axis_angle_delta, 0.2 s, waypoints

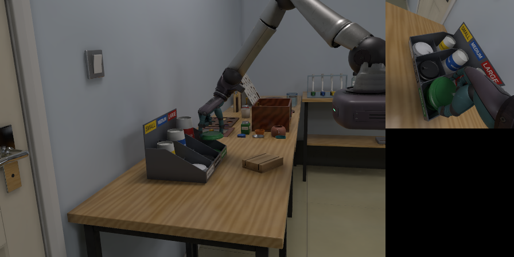R 588 -99 105, 0 -1 -100, 73 69 -1, 51, tips 15 1 124, 15 90 126, 6 44 66, -10 41 59, -21 40 54. Base. Camera 229 1168 427, 31 -92 -22, -95 -31 -5

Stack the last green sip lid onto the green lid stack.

position: 0.0 0.0 -0.3; gripper: 3.5; thumb: 0.0 0.5 0.1; index: -0.1 -0.5 0.1; middle: 0.0 0.0 0.0; ring: 0.0 0.0 0.0; little: 0.1 0.0 0.0
base: 0.0 0.0 0.0
